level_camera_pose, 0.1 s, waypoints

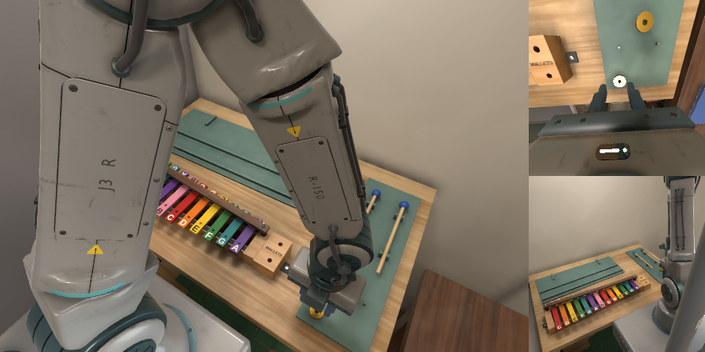R 99 556 203, -1 100 0, 85 1 -53, 37. Camera 1436, 0 73 68, 100 -1 0
R525639301499600500585501447037

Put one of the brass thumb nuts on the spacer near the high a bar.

R525642301499600500585500447037
